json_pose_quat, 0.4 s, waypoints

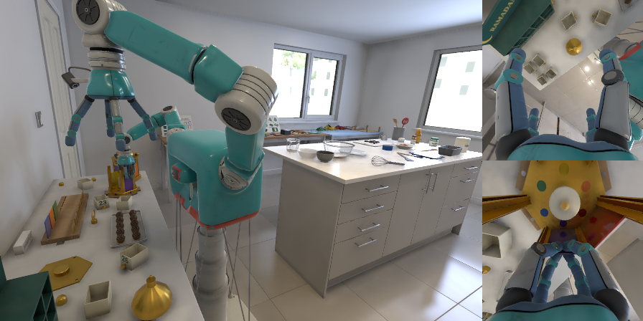R 244 -553 105, -1 1 -100, -93 36 1, 4, tips 0 -8 123, 8 0 124, 0 10 123, -9 0 124. L 378 317 483, 0 0 -100, 0 -100 0, 126, tips 0 73 123, 73 0 123, 0 -73 123, -73 0 123. Base. Camera 433 845 577, -54 -80 -27, -83 55 4
{"right": {"position": [0.244, -0.553, 0.105], "rotation": [0.001, -0.568, 0.823, 0.006], "gripper": 0.004, "thumb": [0.000, -0.008, 0.123], "index": [0.008, 0.000, 0.124], "middle": [0.000, 0.010, 0.123], "ring": [-0.009, 0.000, 0.124]}, "left": {"position": [0.378, 0.317, 0.483], "rotation": [0.000, -1.000, 0.000, 0.000], "gripper": 0.126, "thumb": [0.000, 0.073, 0.123], "index": [0.073, 0.000, 0.123], "middle": [0.000, -0.073, 0.123], "ring": [-0.073, 0.000, 0.123]}, "base": [0.000, 0.000, 0.000]}

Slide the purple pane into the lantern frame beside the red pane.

{"right": {"position": [0.244, -0.554, 0.120], "gripper": 0.024, "thumb": [0.000, -0.022, 0.122], "index": [0.022, 0.000, 0.122], "middle": [0.000, 0.022, 0.123], "ring": [-0.022, 0.000, 0.122]}}
